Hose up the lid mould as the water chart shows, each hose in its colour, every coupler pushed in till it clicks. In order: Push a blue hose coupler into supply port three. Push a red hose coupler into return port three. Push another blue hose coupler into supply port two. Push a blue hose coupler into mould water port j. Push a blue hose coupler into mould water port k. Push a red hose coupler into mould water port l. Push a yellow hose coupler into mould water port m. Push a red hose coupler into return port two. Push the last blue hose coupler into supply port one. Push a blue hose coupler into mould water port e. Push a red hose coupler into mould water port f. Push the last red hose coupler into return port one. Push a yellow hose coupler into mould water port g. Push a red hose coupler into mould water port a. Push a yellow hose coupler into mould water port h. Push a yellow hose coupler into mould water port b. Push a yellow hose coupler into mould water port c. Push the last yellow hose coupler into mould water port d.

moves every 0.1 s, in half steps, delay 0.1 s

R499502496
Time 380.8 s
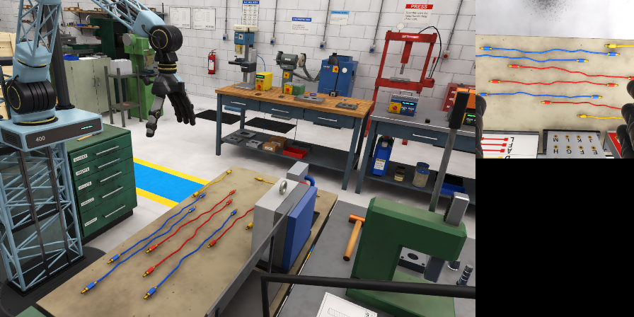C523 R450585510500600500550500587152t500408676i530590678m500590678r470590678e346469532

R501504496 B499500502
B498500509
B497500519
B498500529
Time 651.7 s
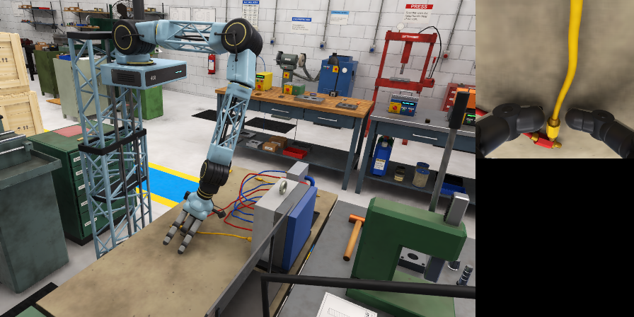C523 R468687496466594505471495404020t500478657i530625656m500521660r470625657e510516535

R498504500t500499501
R496504499t500501501m500499500
R496504499t500504501m500495500
hold
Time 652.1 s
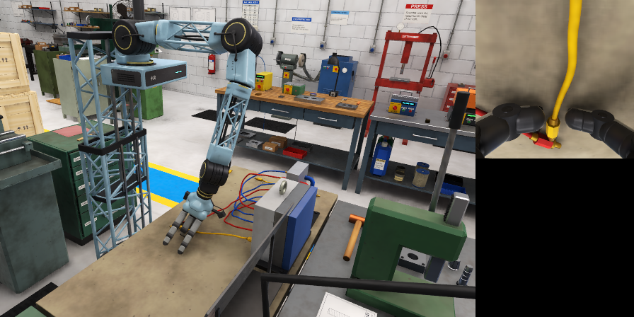C523 R468687496466594505471495404019t500478657i530625656m500521660r470625657e509516535

R498504500500500500500m500495500
Rt500503501m500495500
Rm500495500
Rt500502501m500495500
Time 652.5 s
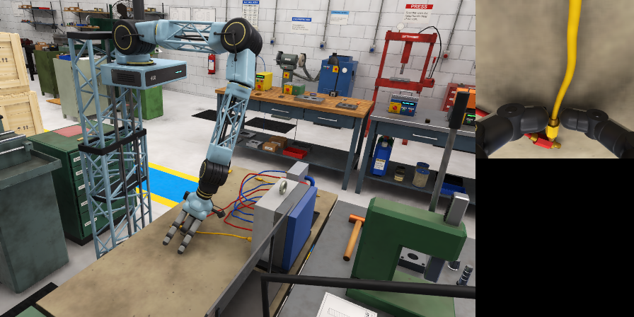C523 R468687496466594505472495404009t500482657i530625656m500515660r470625657e509516534

Rt500503501m500495500
Rt500503501m500495500
Rt500503501m500495500
Rt500499501m500499500
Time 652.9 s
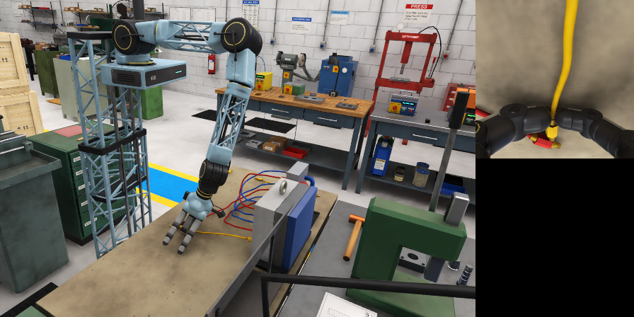C523 R468687496466594505472495404002t500484657i530625656m500510660r470625657e509516534

Rt500503499i500496503m500494497r500497503
Rt500506497i500493506m500488493r500493506
Rt500508496i500493506m500485491
Rt500508496i500493506r500492506
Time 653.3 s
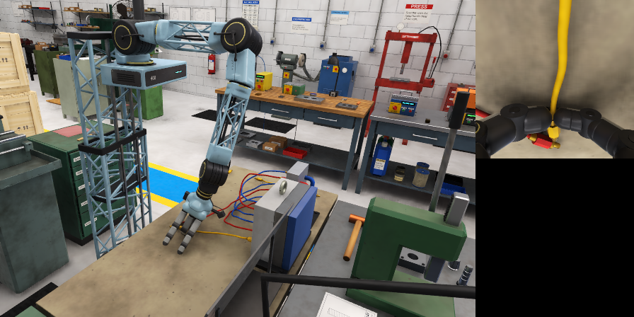C523 R468687496466594505471494404001t500485657i530624657m500509660r470621660e509516534

Ri500493506r500492506
Ri500493506r500492506
Rr500492505
Ri500492506r500492505
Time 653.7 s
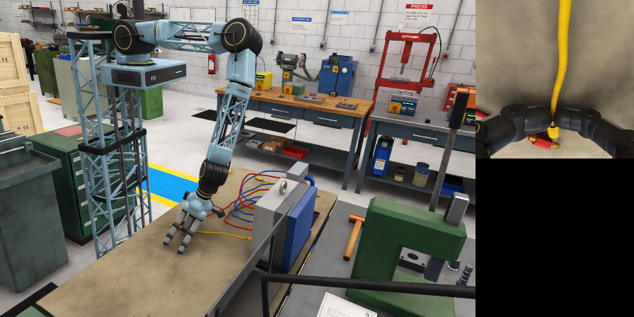C523 R468687496466594504472494404000t500485657i530624658m500509660r470612667e509516535

R500500502t500508496r500492505
R504484499502502500500r500492505
R511464498502506500500i500492506r500492504
R513454497502518500500i500492506
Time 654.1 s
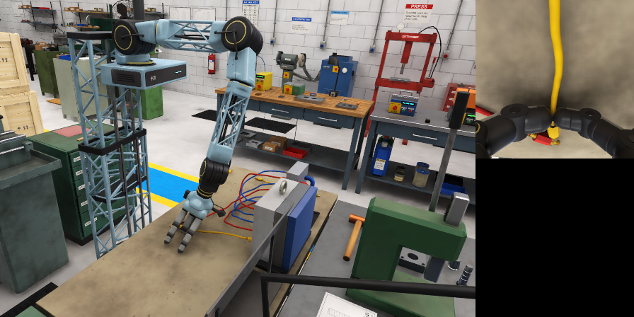C523 R469685496466594504471494405000t500485657i530617662m500509660r470602673e510515535

R512454494500530500500t500506497i500492505m500490494r500496502
R510458494498536502500t500507497i500492505m500488493r500496502
R509462496498538502500i500492505m500487492
R511466496498538502500t500508496i500492505m500485491
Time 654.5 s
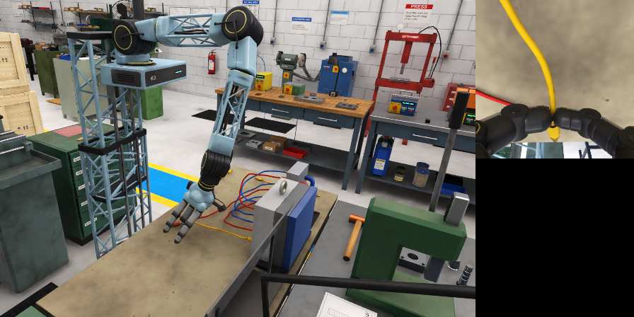C523 R471675495468594511450493414000t500485657i530609668m500509660r470596676e510508536

R509468496498536502500i500493504
R507470495498536502500i500493504
R509470498498536502500t500509496i500493504
R509470498498536502500i500494503
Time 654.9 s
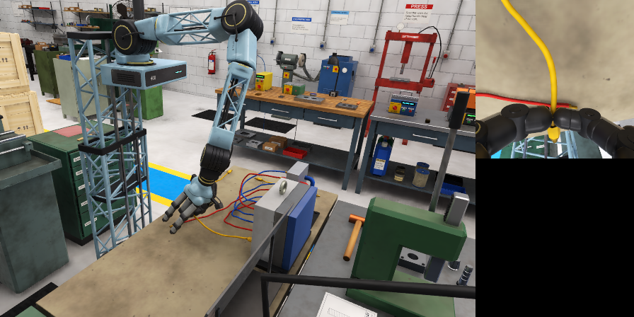C523 R473668494471594517428491431000t500485657i530600673m500508660r470595677e509503537

R509472498498536502500i500495502
R509474498500536502500
R509474496499536504500
R509474496499536504500
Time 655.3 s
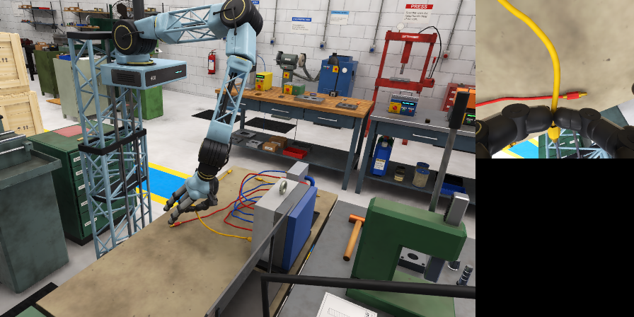C523 R475662494476594523412489454000t500486658i530594676m500509661r470595677e508499536

R511474498498536502500
R509474498498536502500
R511476498499536504500
R513478499499536504500
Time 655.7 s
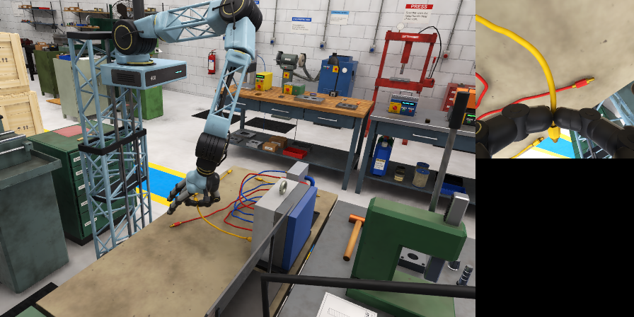C523 R477656494481594528403487481000t500486658i530594676m500509661r470595677e507496536

R513478499500536502500
R511476498500536502500t500509495
R511478498499538504500
R515480499499538504500
